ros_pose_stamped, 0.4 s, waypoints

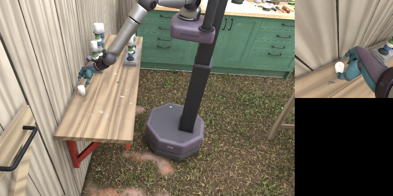R 578 479 886, 28 45 -85, 85 -53 0, 37, tips 15 11 124, 15 83 126, 6 43 74, -10 41 66, -21 39 59. Base. Camera -2 1367 1625, 16 -75 -64, -97 -25 6
pose: {position: {x: 0.5780, y: 0.4786, z: 0.8862}, orientation: {x: -0.841, y: -0.467, z: -0.239, w: 0.133}}
gripper: {position: 0.0375}
thumb: {thumb_x: 0.0150, thumb_y: 0.0106, thumb_z: 0.1243}
index: {index_x: 0.0152, index_y: 0.0830, index_z: 0.1256}
middle: {middle_x: 0.0065, middle_y: 0.0432, middle_z: 0.0738}
ring: {ring_x: -0.0097, ring_y: 0.0406, ring_z: 0.0662}
little: {little_x: -0.0215, little_y: 0.0393, little_z: 0.0594}
base: {forward: 0.0000, left: 0.0000, turn_left: 0.000}

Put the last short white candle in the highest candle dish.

pose: {position: {x: 0.5828, y: 0.4799, z: 0.8662}, orientation: {x: -0.841, y: -0.467, z: -0.239, w: 0.133}}
gripper: {position: 0.0377}
thumb: {thumb_x: 0.0150, thumb_y: 0.0110, thumb_z: 0.1246}
index: {index_x: 0.0147, index_y: 0.0818, index_z: 0.1258}
middle: {middle_x: 0.0065, middle_y: 0.0432, middle_z: 0.0739}
ring: {ring_x: -0.0098, ring_y: 0.0406, ring_z: 0.0664}
little: {little_x: -0.0213, little_y: 0.0393, little_z: 0.0587}
base: {forward: -0.0001, left: 0.0000, turn_left: -0.001}
